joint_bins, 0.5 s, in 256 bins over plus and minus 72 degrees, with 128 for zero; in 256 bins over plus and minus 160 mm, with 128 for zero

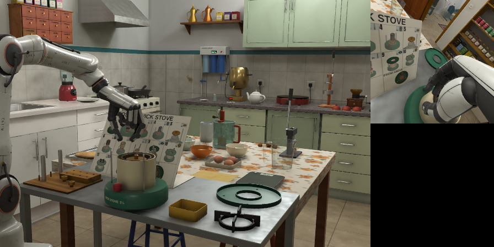R joints 12 3 97 -63 85 58, 552 -238 213, 1 -3 -100, 9 -100 3, 27, tips 21 42 176, 34 90 178, 9 90 178, -14 58 92, -30 56 82. Torso joints 359. Base. Camera -844 -562 483, 99 8 -15, 8 -100 1

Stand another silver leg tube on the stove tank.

118 117 143 140 105 115 50 128 128 128 128 128 128 128 128 128 128 127 129 128 127 130 128 128 128 128
